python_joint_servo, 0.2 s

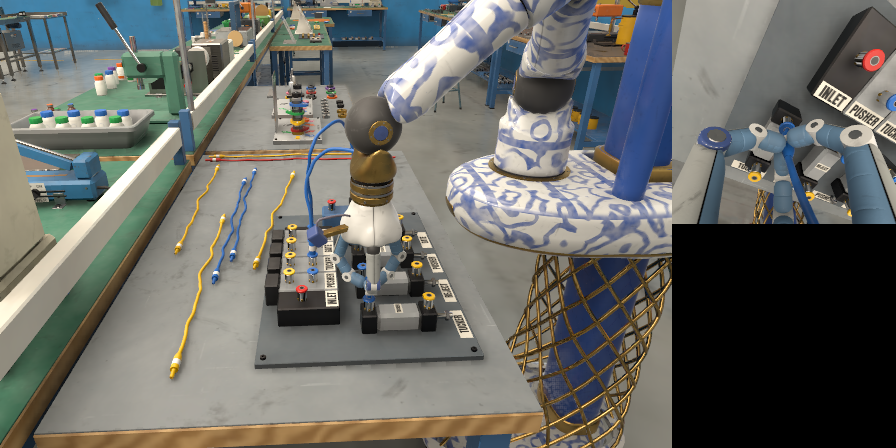R joints -72 49 -44 100 43 50 99, 422 315 890, 0 0 -100, 0 -100 0, 6, tips 0 -7 130, 11 5 133, -13 6 133. Torso joints 569. Base. Camera 497 931 1309, -4 -89 -45, -100 4 -1
arm.servo_j([-1.262, 0.854, -0.761, 1.740, 0.747, 0.867, 1.735])
arm.gripper.move(0.006)
arm.move_thumb(0.000, -0.007, 0.130)
arm.move_index(0.011, 0.005, 0.133)
arm.move_middle(-0.013, 0.006, 0.133)
torso.move(0.569)
base.move(0.000, 0.000, 0.000)

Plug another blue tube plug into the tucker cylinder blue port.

arm.servo_j([-1.255, 0.867, -0.751, 1.734, 0.756, 0.859, 1.731])
arm.gripper.move(0.000)
arm.move_thumb(0.000, -0.002, 0.126)
arm.move_index(-0.003, -0.002, 0.122)
arm.move_middle(0.003, -0.001, 0.122)
